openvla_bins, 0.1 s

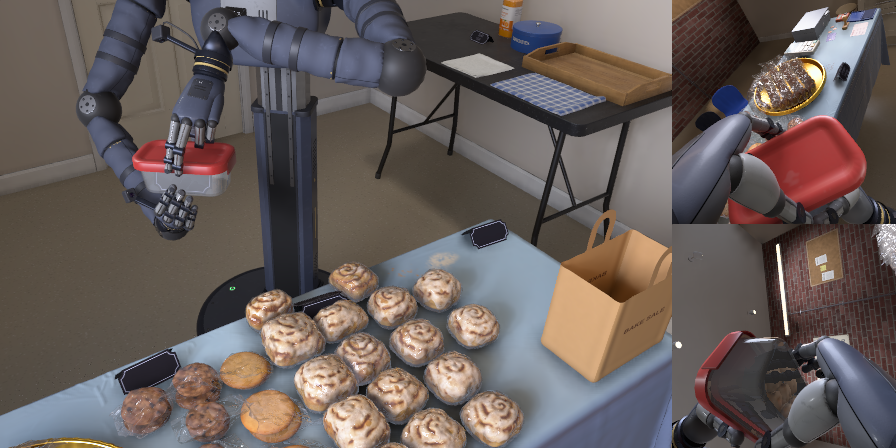R -271 -84 1118, 51 -68 -53, -13 55 -83, 96, tips 14 -9 124, 21 102 125, 4 103 125, -13 103 122, -28 97 106. L -264 -124 1091, -20 81 55, 14 -53 84, 94, tips 14 7 124, 24 -102 125, 6 -101 126, -10 -43 56, -22 -42 51. Camera 835, 1 -83 -55

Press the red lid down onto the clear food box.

128 128 128 128 128 128 243 128 128 128 128 128 128 128 128 128 128 128 128 128 128 128 128 128 128 128 128 128 211 128 128 128 128 128 128 128 128 128 128 128 128 128 128 128
